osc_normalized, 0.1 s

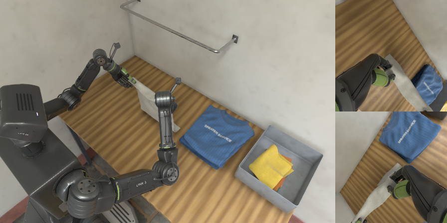R 594 -53 1087, 27 83 -49, 39 -56 -73, 0, tips 15 42 122, 20 57 124, 3 58 125, -13 54 122, -28 55 110. L 593 163 1081, 27 -82 -51, -37 -57 73, 0, tips 15 -43 123, 22 -57 125, 5 -56 125, -13 -52 121, -28 -53 109. Base. Camera 26 -589 1924, 48 43 -76, 67 -75 0

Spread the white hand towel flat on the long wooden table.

[-0.033, 0.002, -0.026, 0.000, 0.000, 0.000, 1.00, 0.000, 0.000, 0.000, 0.000, 0.000, 0.000, 0.000, 0.000, 0.000, 0.000, 0.000, 0.000, 0.000, 0.000, 0.000, -0.036, 0.000, -0.028, -0.002, 0.014, -0.006, 1.00, 0.000, 0.000, 0.000, 0.000, 0.000, 0.000, 0.000, 0.000, 0.000, 0.000, 0.000, 0.000, 0.000, 0.000, 0.000, 0.000, 0.000, 0.000]
